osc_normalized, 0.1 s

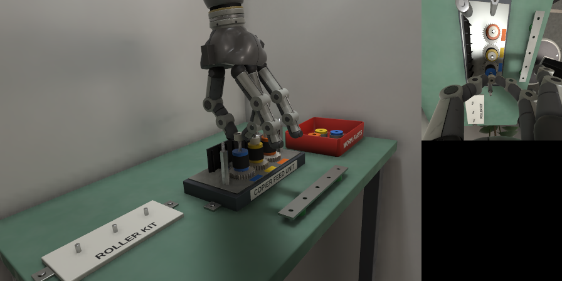R 612 -38 121, -5 -1 -100, -98 -21 5, 13, tips 0 -19 175, 30 96 176, 0 17 177, -30 95 176. Camera 180 319 276, 79 -54 -30, -58 -81 -9

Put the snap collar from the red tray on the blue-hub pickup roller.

[-0.002, -0.001, -0.030, 0.000, 0.001, 0.007, 1.00, 0.000, 0.000, 0.000, 0.000, 0.000, 0.000, 0.000, 0.000, 0.000, 0.000, 0.000, 0.000]
